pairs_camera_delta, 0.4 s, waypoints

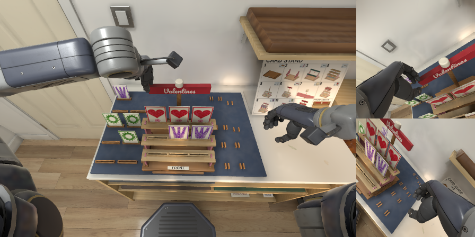R 291 42 463, 0 58 81, -29 -78 56, 32, tips 15 23 124, 21 70 126, 4 70 125, -12 71 122, -27 73 109. L -99 -108 494, -1 48 88, 5 87 -48, 15, tips 15 -32 124, 24 -62 125, 6 -62 125, -10 -41 66, -21 -39 60. Base. Head 0 54. Camera 682, 0 -58 -81

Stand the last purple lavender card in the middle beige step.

R: position x=+0 y=+0 z=+0 rotation rx=+0.0 ry=+0.0 rz=+0.0 grip=+1 thumb thumb_x=+0 thumb_y=+1 thumb_z=+0 middle middle_x=+0 middle_y=+0 middle_z=+0 little little_x=+0 little_y=+0 little_z=+0 | L: position x=-99 y=-53 z=+91 rotation rx=-0.2 ry=+0.6 rz=+1.1 grip=-1 thumb thumb_x=+0 thumb_y=+0 thumb_z=+0 index index_x=+0 index_y=+0 index_z=+0 middle middle_x=+0 middle_y=+0 middle_z=+0 ring ring_x=+0 ring_y=+0 ring_z=+0 little little_x=-1 little_y=+0 little_z=-1
